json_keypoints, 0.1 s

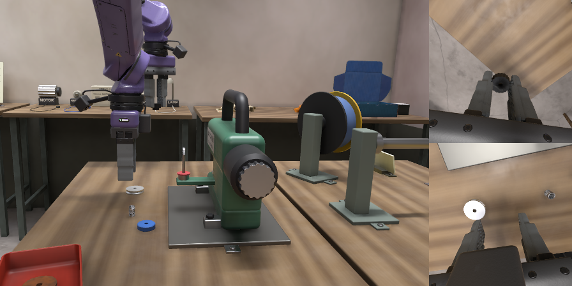R 477 34 62, -1 -1 -100, -38 -93 1, 52. L 623 258 176, 0 0 -100, -98 -21 0, 25. Base. Camera 273 -668 262, 49 85 -19, 87 -49 3
{"right": {"points": [478.8, 34.8, 182.2, 490.8, 67.5, 61.9, 463.7, 0.9, 62.6]}, "left": {"points": [623.0, 257.4, 296.4, 600.7, 253.0, 176.5, 644.9, 262.4, 176.4]}, "base": [0.0, 0.0, 0.000]}

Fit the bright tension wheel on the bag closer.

{"right": {"points": [501.3, 68.9, 163.6, 514.4, 102.2, 43.6, 487.2, 35.7, 43.7]}, "left": {"points": [623.0, 257.3, 296.4, 613.0, 255.4, 176.5, 632.5, 259.6, 176.4]}}
